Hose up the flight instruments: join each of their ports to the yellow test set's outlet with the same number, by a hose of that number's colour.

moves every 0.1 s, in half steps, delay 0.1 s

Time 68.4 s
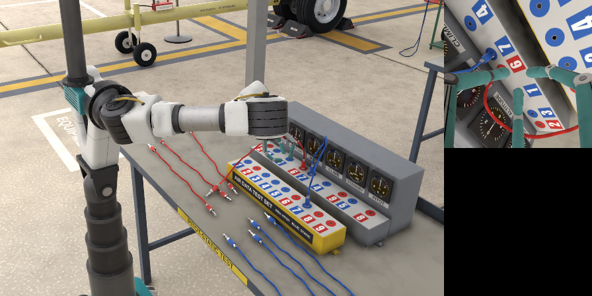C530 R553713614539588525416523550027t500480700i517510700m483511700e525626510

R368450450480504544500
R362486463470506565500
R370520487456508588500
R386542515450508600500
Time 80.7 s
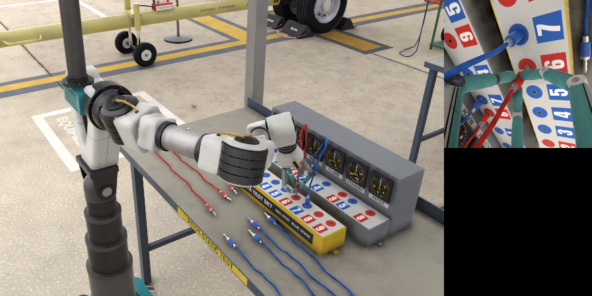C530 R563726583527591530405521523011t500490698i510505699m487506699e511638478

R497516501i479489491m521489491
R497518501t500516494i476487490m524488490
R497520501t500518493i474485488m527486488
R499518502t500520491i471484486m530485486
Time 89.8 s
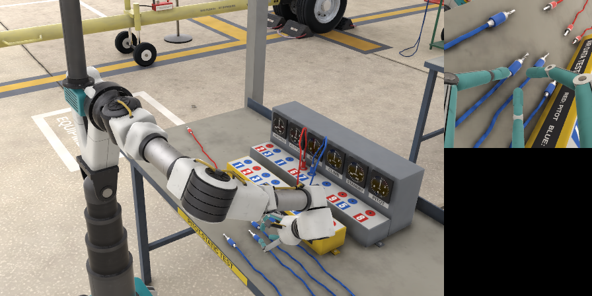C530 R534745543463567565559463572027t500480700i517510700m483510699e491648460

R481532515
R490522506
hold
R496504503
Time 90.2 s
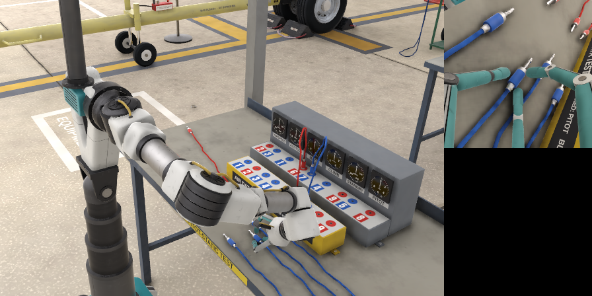C530 R530751547467568565563464569026t500481699i517510700m483510699e490648459

hold
Rt500497501m499499501
hold
Rt500503501i495497500m503497501
Rm503497500
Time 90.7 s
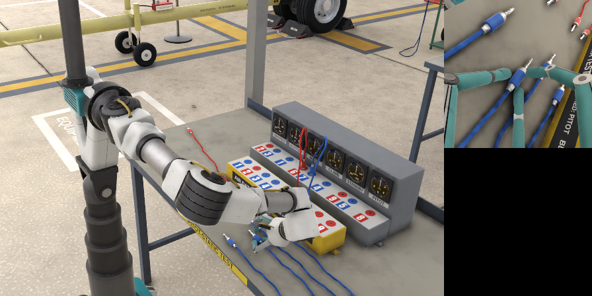C530 R530751547468569565563464569025t500482699i517510700m484510699e490648459

Rt500503501i495497500m504496500
Rt500499501i495497500m500499500
Ri495497500
Rt500502500i497498499m503497499
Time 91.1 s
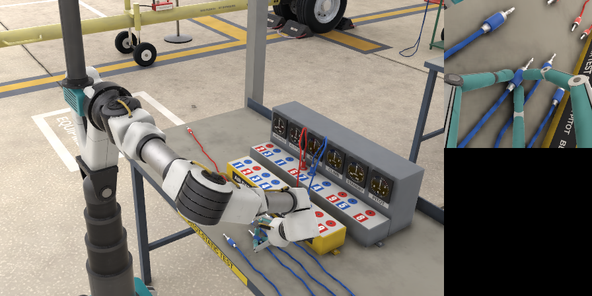C530 R530751547468569565563464569015t500486699i511507700m487509700e490648459

Rt500506498i493496497m509493497
Rt500508497i491494495m511492495
Rm510492496
Ri490495496
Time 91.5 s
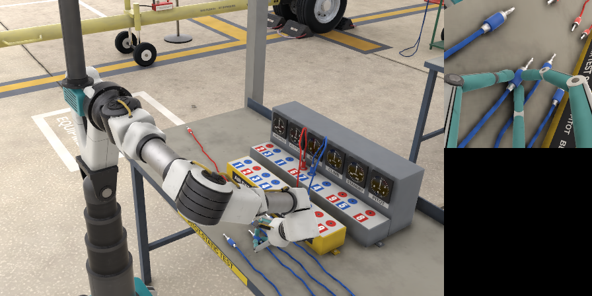C530 R530751547468568565563464569013t500487699i510506699m489508699e490648459

Ri491496497m508493497
hold
hold
R492460507
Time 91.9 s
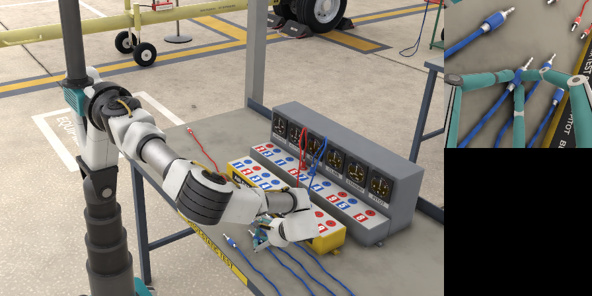C530 R530751547468568565563464569012t500487699i509505698m489508699e490648459

R487418518
R475374537502498496500i497498499m507492497
R464354554503496495500t500505498i500499500m505493497
R454350571504490491500t500506498i499499500m506492497
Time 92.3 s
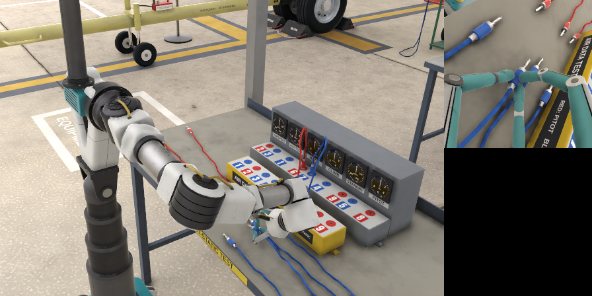C530 R529741550468568565563464569011t500487699i507504698m489508699e485649455

R450352582506486487500t500507498i498498500m507492497
R446354587509482482500t500508498i496498499m508492497
R444356591511478478500t500509497m508491496
R444358591514472476500
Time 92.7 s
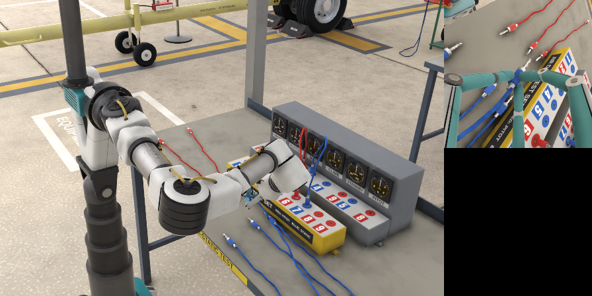C530 R521714564469569565554456572011t500487699i507505698m489508699e480649453

R443358592516468472500
R443358592518466469500t500508498i497497499
R443358592519464467500
R441358591520460465500
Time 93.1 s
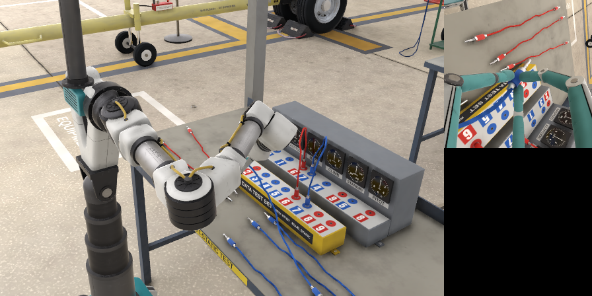C530 R514694577469569565536445576011t500487699i507505698m488508699e484647455

R443358592520458463500
R443358592522456460500
R444362595521454457500
R451378603525448450500e568426574
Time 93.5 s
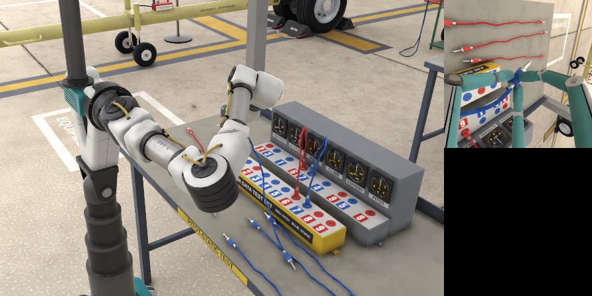C530 R505671593468569565505433574011t500487699i507504698m488507699e495640463

R466406608525442441500
R498478599520442432500
R530552584510446425500i499497499m508491496
R551610563500456424500
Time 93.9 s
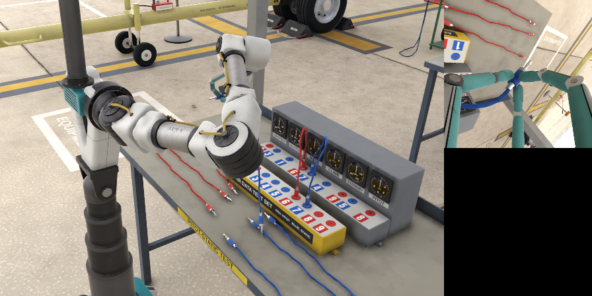C530 R500655609471571564461430560011t500487699i507504698m488507699e508627477

R563636549492464427500e537508552
R565644541485474430500e535508555
R564648538480480432500
R565648539477486435500
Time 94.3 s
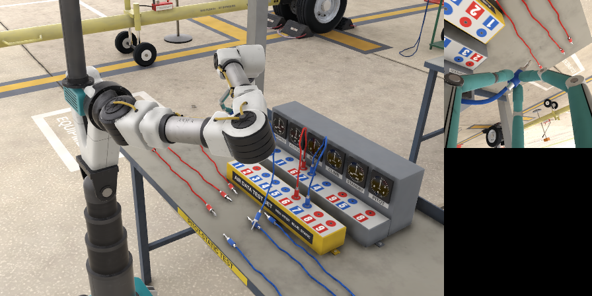C530 R511676618488582556424456548011t500486699i507504698m488507699e515626487

R568646543474490436500
R579638548472496439500t499510496i499498500m508491496e550530607
R589626555474502445500e546530619
R606602566477508451500e539526624
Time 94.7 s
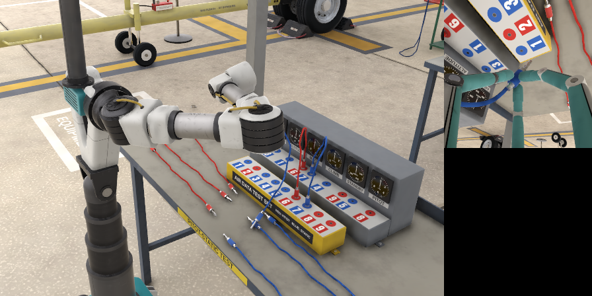C530 R525700624515589543411493545011t500486699i507504698m488507699e524629503

R622578574480510459500e532522625
R631550578486510469500e522516609
R630530576491508478500e516512593
R613528565495506487500e507516572
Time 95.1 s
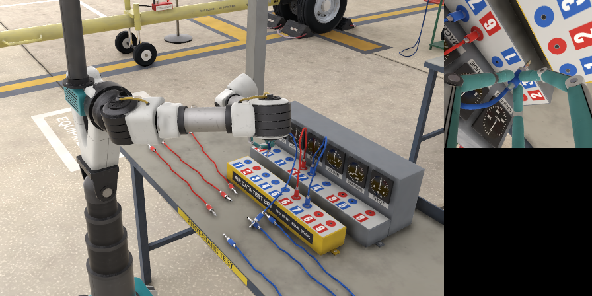C530 R545715635537587531414520547011t500487699i508504698m488507699e530632524

R592526552
R557520533500502496500t500508498i493497497m510494497
hold
R507500504t500505499i496498499m507495498
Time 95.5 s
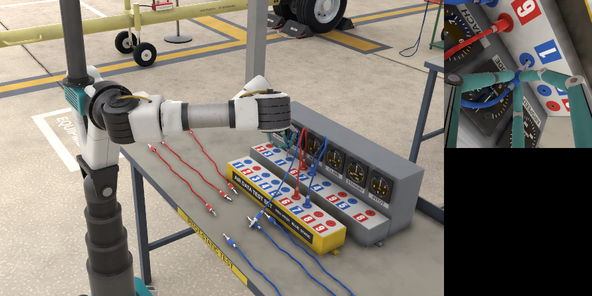C530 R562720644542586528416525549010t500487699i507504698m488507699e531635535

R500498500i497498499
Rt500506498
hold
hold
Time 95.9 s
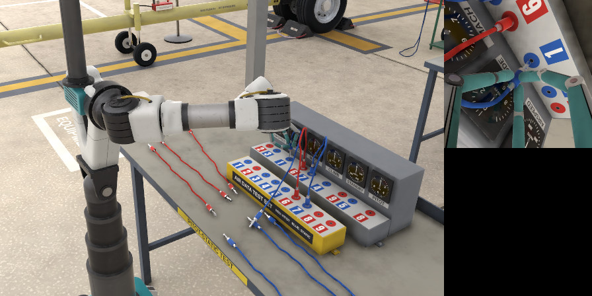C530 R564720645543586528417526549011t500487699i507504698m488508699e531635536

R496504498509500495500
R495510497514498494500
R496512496514498494500
hold
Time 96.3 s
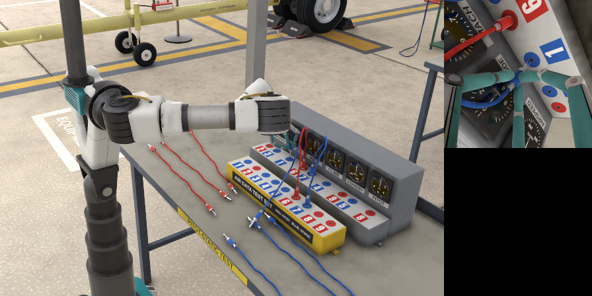C530 R564721645545584531417526550010t500487699i507504698m488508699e531637534

R496500500
hold
hold
hold
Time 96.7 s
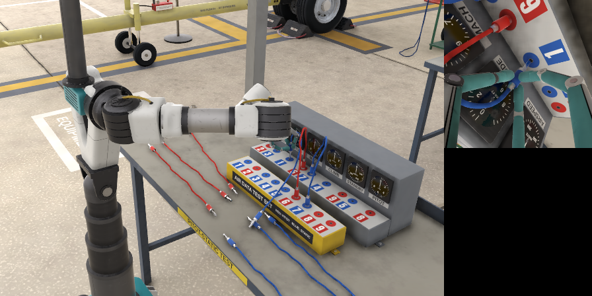C530 R564722645546582535417525550010t500487699i507504698m488508699e531639531

hold
hold
R497504501
R497510501
R496516500
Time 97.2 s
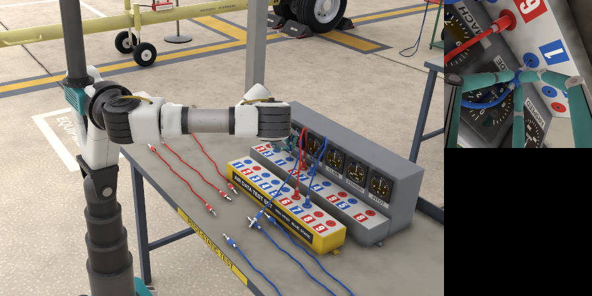C530 R564722645546582535417525550010t500487699i507504698m488508699e531639531

R495518502
hold
R497506501
hold
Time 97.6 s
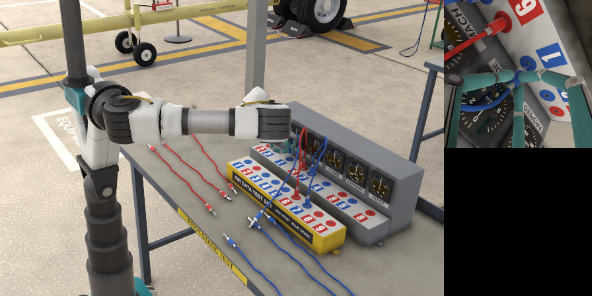C530 R563725645546582535417525550010t500487699i507504698m488508699e531641532

hold
hold
hold
hold
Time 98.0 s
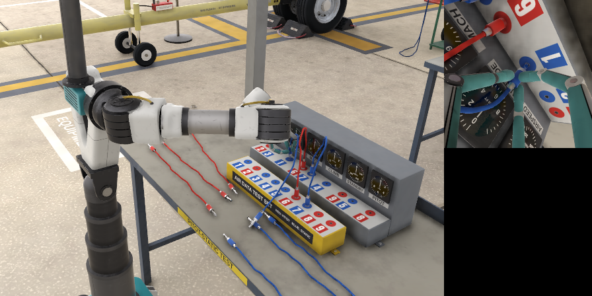C530 R564726645546582535417525550010t500487699i507504698m488508699e531641532

hold
hold
R499498502
R499498502497500501500t500504499i499499499m505496498
